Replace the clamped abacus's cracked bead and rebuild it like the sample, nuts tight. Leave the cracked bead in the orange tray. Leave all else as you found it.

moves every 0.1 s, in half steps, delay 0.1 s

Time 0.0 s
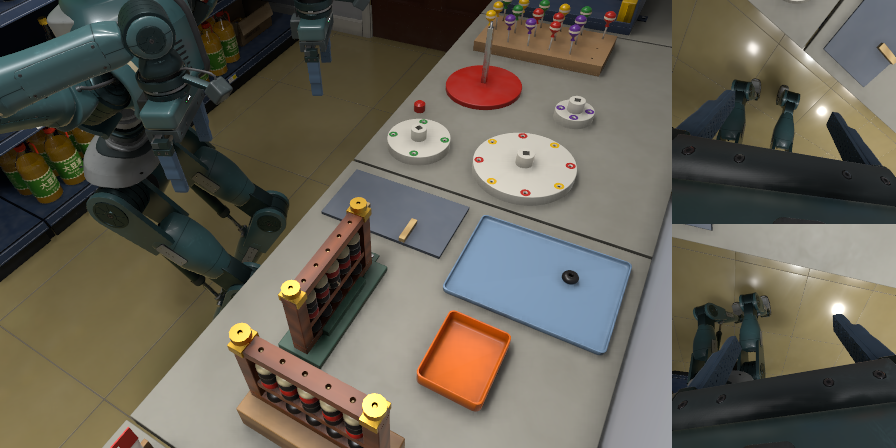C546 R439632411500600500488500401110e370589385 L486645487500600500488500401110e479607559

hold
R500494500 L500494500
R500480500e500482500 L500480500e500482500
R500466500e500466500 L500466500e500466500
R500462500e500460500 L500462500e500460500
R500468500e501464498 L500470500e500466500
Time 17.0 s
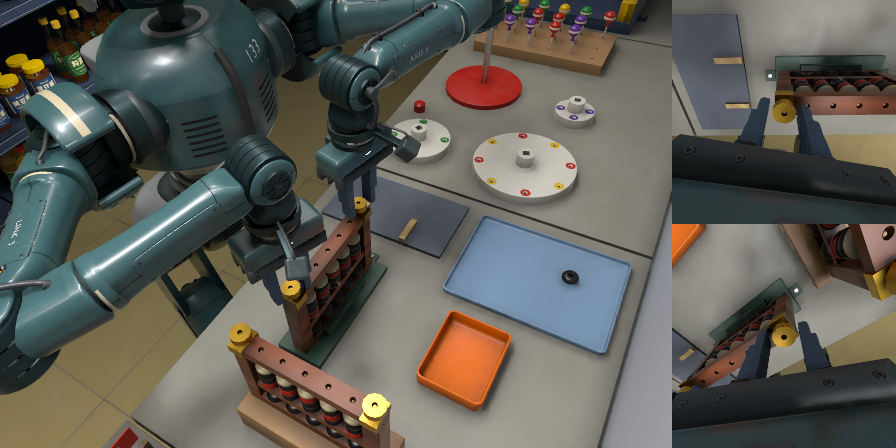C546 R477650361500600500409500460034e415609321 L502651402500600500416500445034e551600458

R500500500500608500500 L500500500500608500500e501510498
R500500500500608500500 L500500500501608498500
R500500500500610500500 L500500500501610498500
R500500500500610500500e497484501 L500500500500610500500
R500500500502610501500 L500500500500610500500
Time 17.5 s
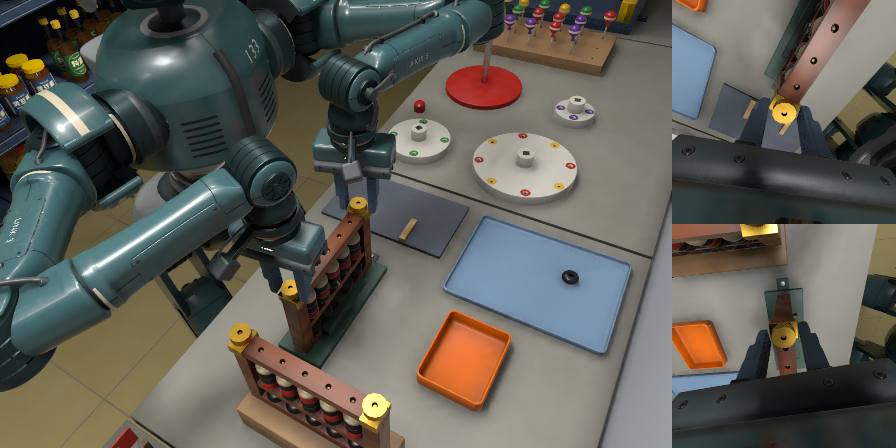C546 R477651361500600500419500559034e415607321 L502651402500600500411500545034e551604457

R500500500503610499500 L500500500500610500500
R500500500500610500500 L500500500501610498500e501508498
R500500500500608500500 L501500498501610498500
R500500500500608500500 L500500500500608500500
R500500500502610501500e497486501 L500500500500608500500
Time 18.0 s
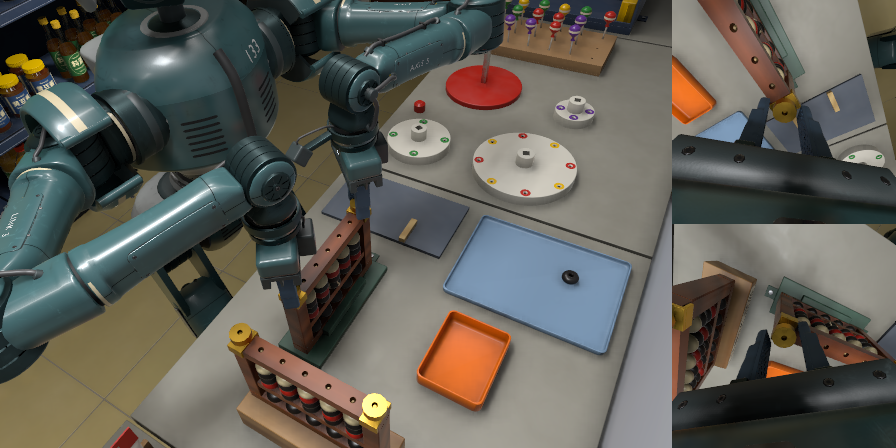C546 R477651361500600500510500599034e414605321 L502651401500600500494500600034e551607456

R500500500502610501500 L500500500500610500500
R500500500500610500500 L500502500500610500500
R500500500500610500500 L500502500500610500500e502510501
R500500500500610500500 L500500500498610499500
R500500500502608501500e498486504 L500500500498610499500e501490503
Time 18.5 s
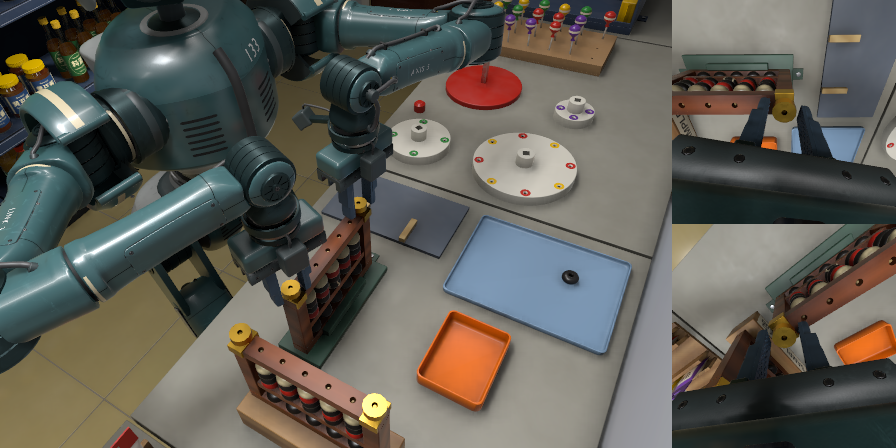C546 R477650361500600500591500541034e414602322 L502651401500600500584500555034e551611456

R500500500502608501500 L500500500501610498500e502482505
R500500500500602500500 L500500500501600498500
R500500500500564500500 L500500500500562500500
L500500500500522500500
hold
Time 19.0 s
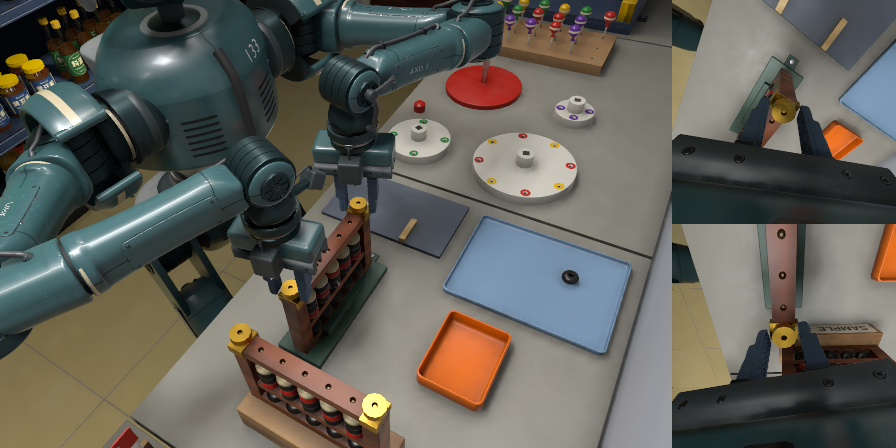C546 R477651361500600500593500462034e413599322 L502651401500600500598500478034e551609456

hold
R500500500500500500478 L500500500500500500478
hold
hold
hold
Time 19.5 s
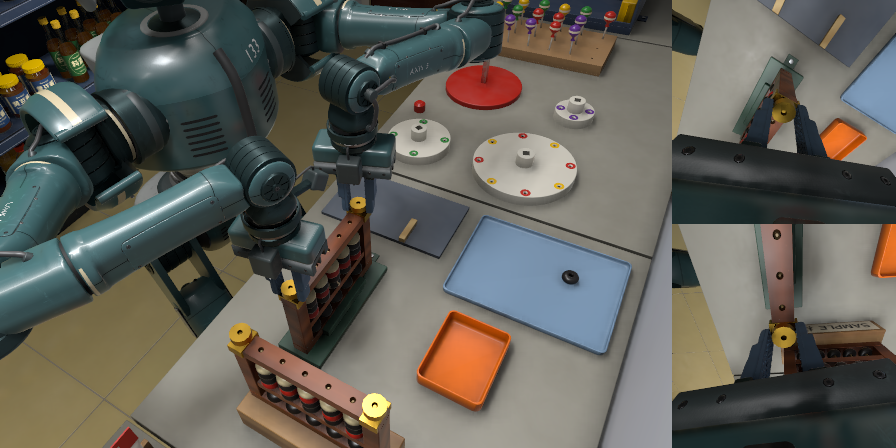C546 R477651361500600500593500462025e413599322 L502651401500600500597500477025e551609456

R500500500500492500500 L502500501500492500500
R500500500500454500500 L502500501500452500500e499490502
R500500500500412500500 L502500501500412500500
R500500500500394500500 L502500501499394502500
R500500500498392499500 L502500501499390502500e498484504
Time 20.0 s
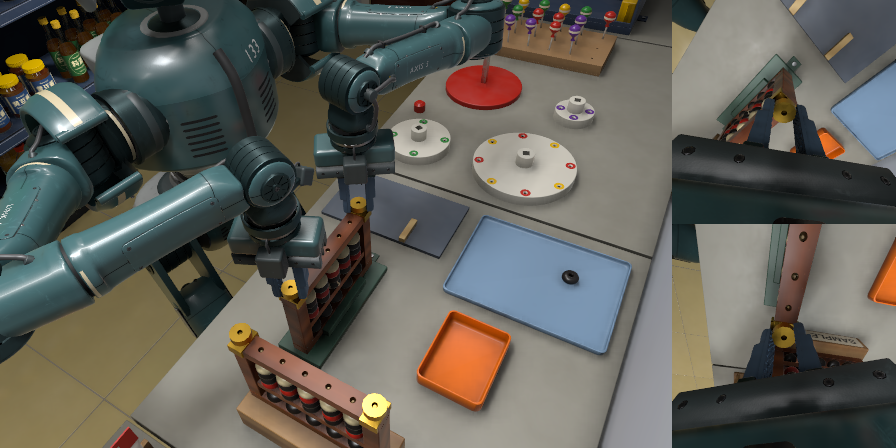C546 R477651361500600500600500506024e414601322 L502651401500600500598500522024e551607456

R500500500498390499500 L500500500500388500500
R500500500498390499500 L500500500499390502500
R500500500498390499500e500502500 L500500500499390502500
R500500500498390499500 L500500500500390500500
R500500500498390499500 L500500500500390500500e497482501
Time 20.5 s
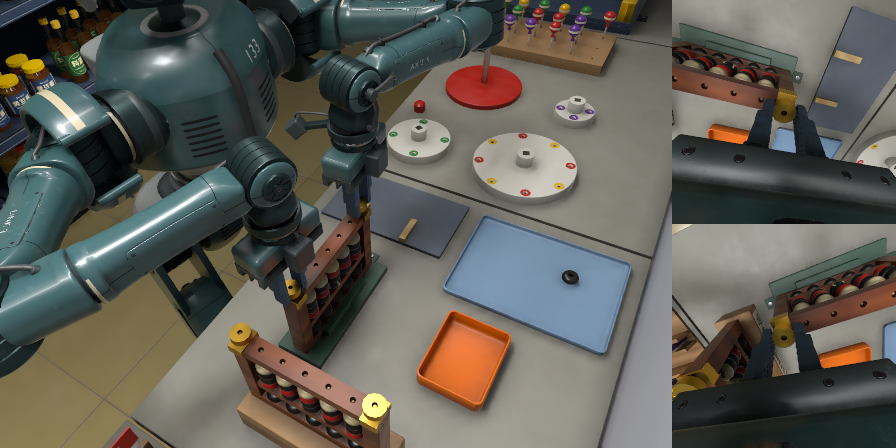C546 R477650361500600500545500590024e414604322 L502651402500600500530500596024e551604457

R500500500498390499500 L500500500499390502500
R500500500499390497500 L501500498499390502500
R500500500499390497500 L501500498500390500500e498482504
R500500500498390499500 L501500498500390500500
R500500500498390499500 L501500498500390500500
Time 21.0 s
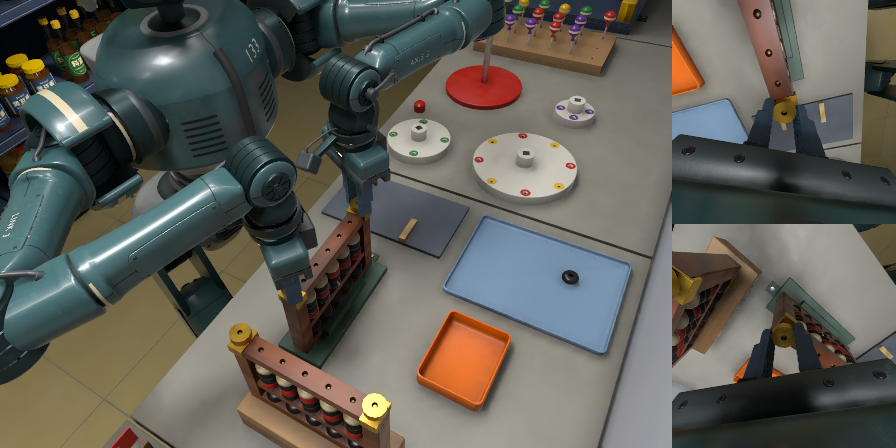C546 R477650361500600500444500583024e415607321 L502651402500600500432500573024e551599458

R500500500498392499500 L501500498500390500500
R500500500498392499500 L501500498500390500500e497480503
R500500500499390497500 L501500498498390499500
R500500500499390497500e498506499 L502500496498390499500
R500500500499390497500 L502500496500390500500
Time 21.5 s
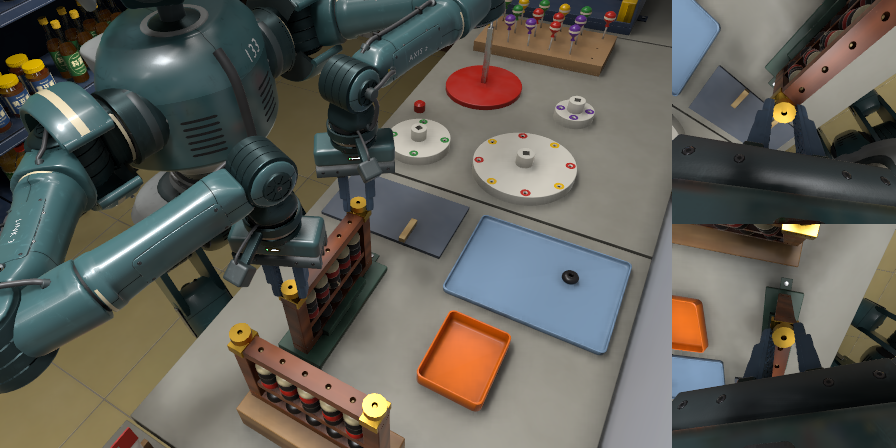C546 R477650361500600500400500494024e416609321 L502651402500600500403500478024e550594459

R500500500499390497500 L502500496500390500500e496478505
R500500500498390499500 L502500496498390499500
R500500500498390499500 L503500497498390499500
R500500500500390500500e498502499 L503500499498390499500e492476503
R500500500500390500500 L503500499498390499500
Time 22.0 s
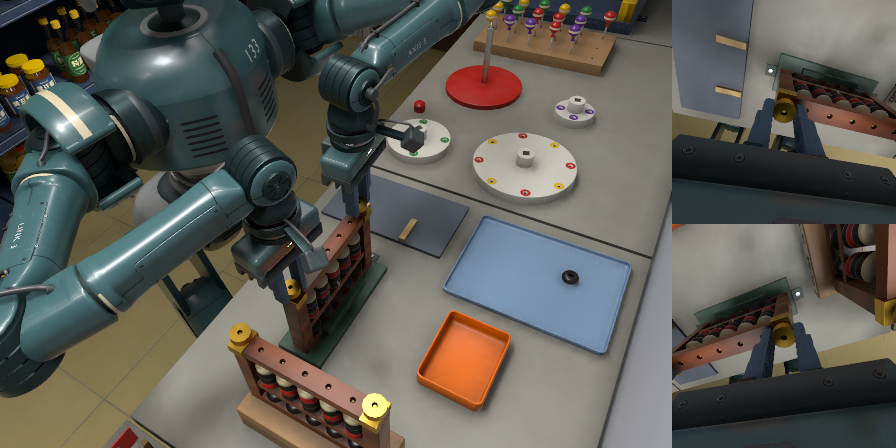C546 R477650361500600500455500411024e416611321 L502651402500600501470500404024e548589459

R500500500498390499500 L503500499498390499500
R500500500498398499500 L503500499498398499500
R500500500500438500500 L503500499498438499500
R500500500500478500500 L503500499498478499500
hold
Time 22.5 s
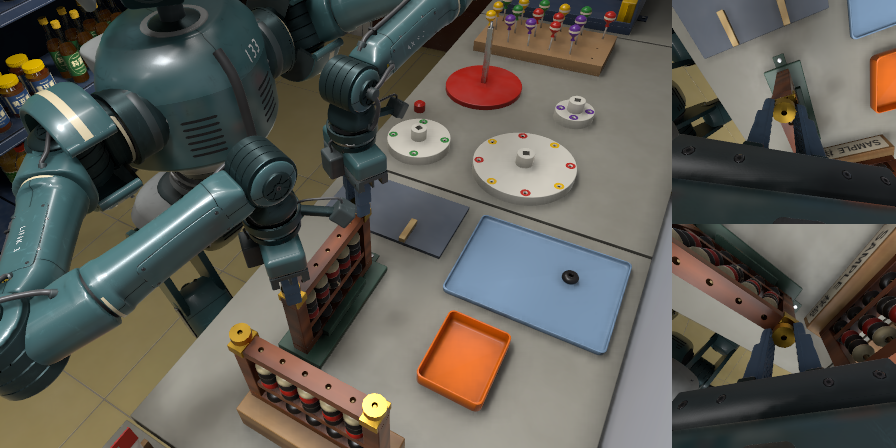C546 R477650361499600500533500406024e416613321 L502651402499600500548501412024e547585460

hold
R500498500500500500510 L503500499500502500510
L503498499e497492501
hold
R500500500500508500500 L499498502498508499500
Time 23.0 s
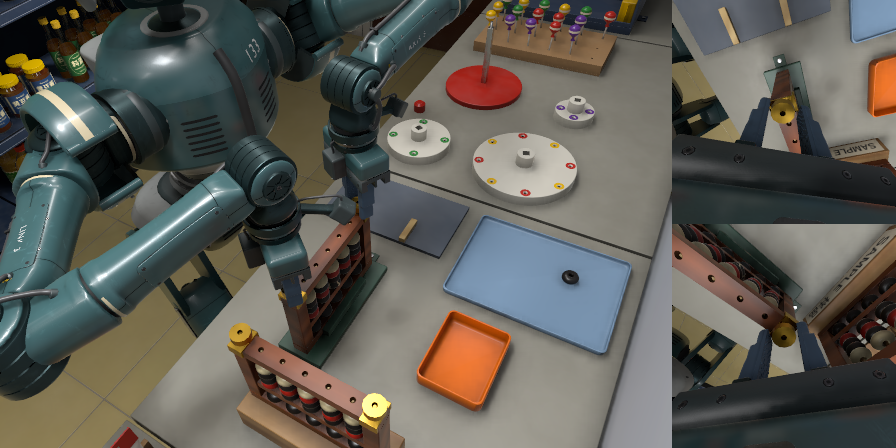C546 R477650361499600500534500406034e416613321 L502651401499600501548501413034e547584460

R500500500500548500500 L500500500498546499500
R500500500500588500500 L500500500501588498500
R500500500500606500500e497486501 L500500500501606498500
R500500500500610500500 L500500500500610500500e507520499
R500500500502610501500 L500500500500610500500
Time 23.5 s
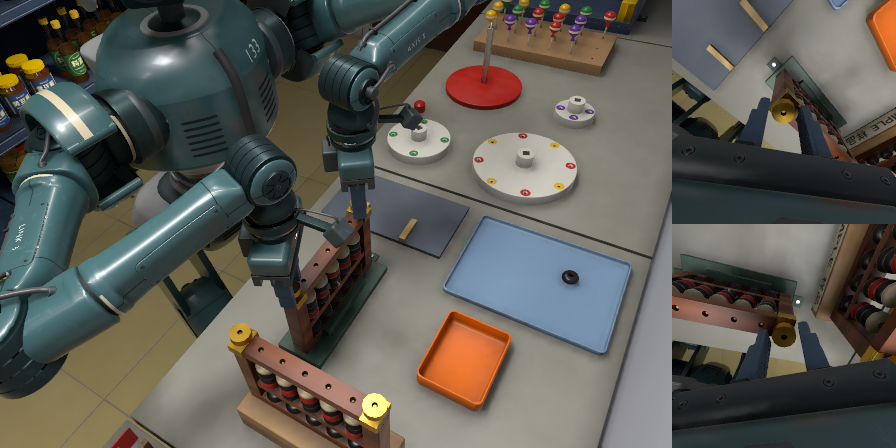C546 R477650361500600500469500405034e416610321 L502651401500600500485500401034e548589460

R500500500502608501500 L500500500500610500500
R500502500500610500500 L500502500502610501500
R500500500500610500500 L500502500501608498500e503514497
R500500500503608499500 L500500500501608498500
R500500500503610499500 L500500500500610500500
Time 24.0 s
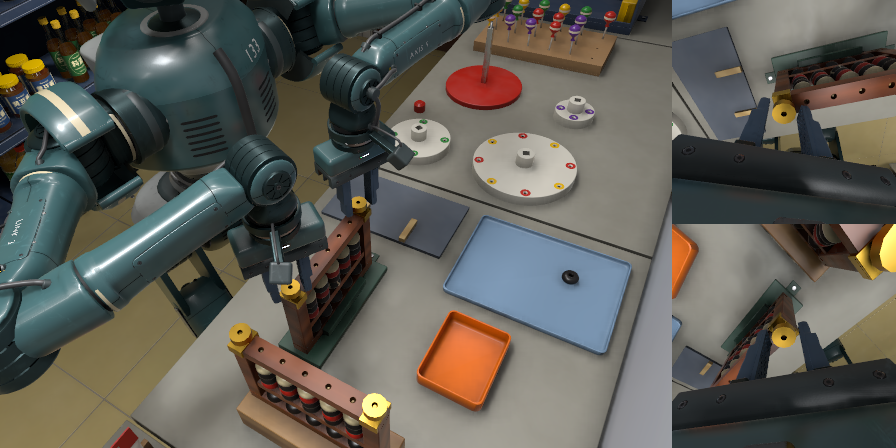C546 R477650361500600500402500479034e415609321 L502651402500600500407500464034e550594459

R500500500500610500500 L501500498500610500500
R500500500499610502500e499486502 L500502500500610500500e503514497
R500500500502608501500 L500500500500610500500
R500500500502608501500 L500500500501610498500
R500500500500610500500 L500500500501608498500
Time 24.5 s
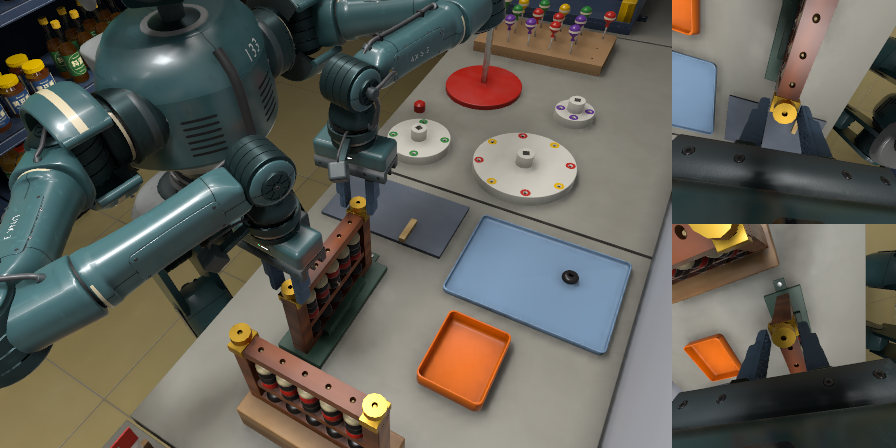C546 R477650361500600500433500574034e415606321 L502651402500600500422500563034e551600458

R500500500500610500500 L500500500500608500500e501512498
R500500500500610500500e497488501 L500500500500610500500
R500500500502610501500 L500500500500610500500
R500500500502610501500 L500500500500610500500
R500502500500610500500e499488502 L500500500500610500500
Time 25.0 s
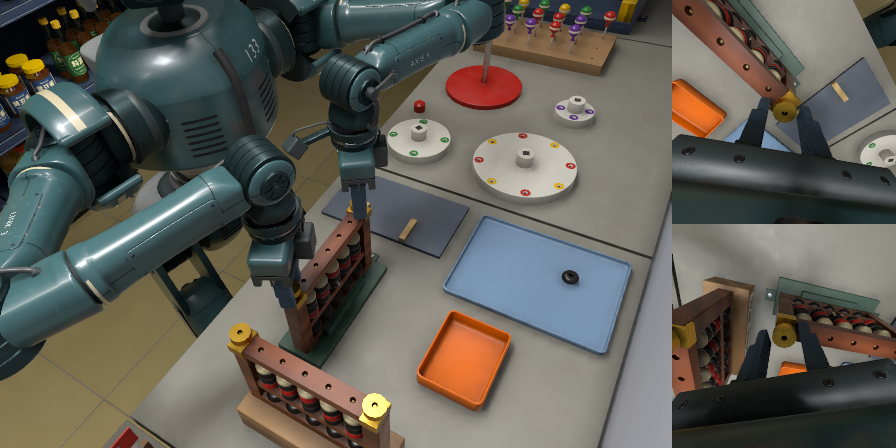C546 R477650361500600500531500595034e414604321 L502651401500600500515500599034e551604457

R500500500500610500500 L500502500500610500500
R500500500502608501500 L500500500500610500500e501510498
R500500500502610501500 L500500500500610500500
R500500500500610500500e498482504 L500500500498610499500
R500500500500608500500 L500500500498608499500
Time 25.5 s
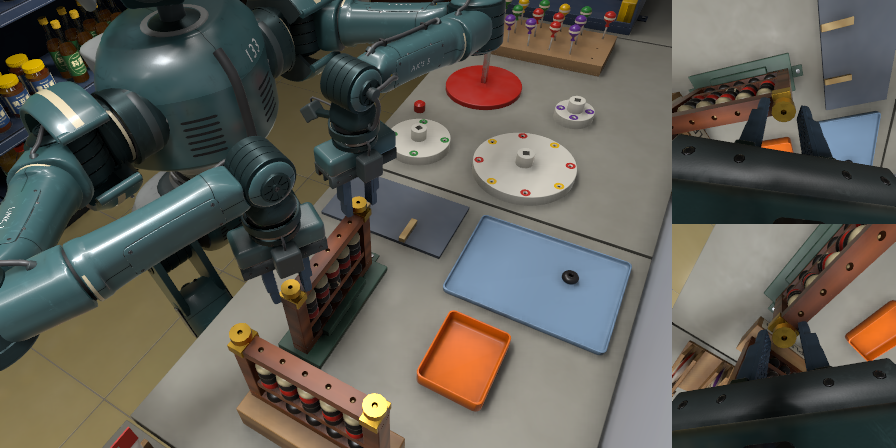C546 R477650361500600500598500521034e413600322 L502651401499600500593500536034e552608456

R500500500502602501500 L499500502501602498500e501506498
R500500500502564501500 L498502499500564500500
R500500500500522500500 L500500500500522500500
hold
hold
